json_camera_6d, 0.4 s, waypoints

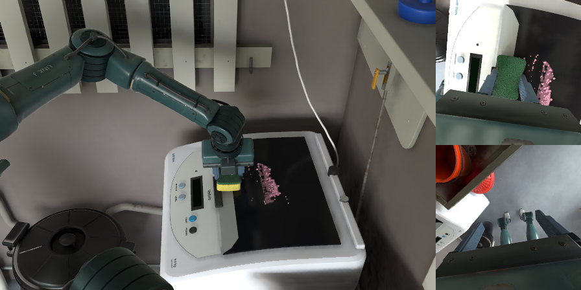R -72 278 472, -1 79 62, -34 58 -74, 110. L 25 67 1102, 4 52 85, 100 -5 -2, 44. Camera 1544, 1 -79 -62
{"right": {"position": [-0.072, 0.278, 0.472], "rotation": [0.941, 0.214, -0.263, -0.339, 0.581, -0.740], "gripper": 0.110}, "left": {"position": [0.025, 0.067, 1.102], "rotation": [-0.029, -0.854, 0.519, 0.999, -0.046, -0.020], "gripper": 0.044}}

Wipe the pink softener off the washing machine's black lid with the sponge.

{"right": {"position": [-0.071, 0.278, 0.472], "rotation": [0.941, 0.215, -0.262, -0.339, 0.581, -0.740], "gripper": 0.110}, "left": {"position": [0.051, 0.067, 1.102], "rotation": [0.071, -0.862, 0.502, 0.987, -0.011, -0.160], "gripper": 0.043}}
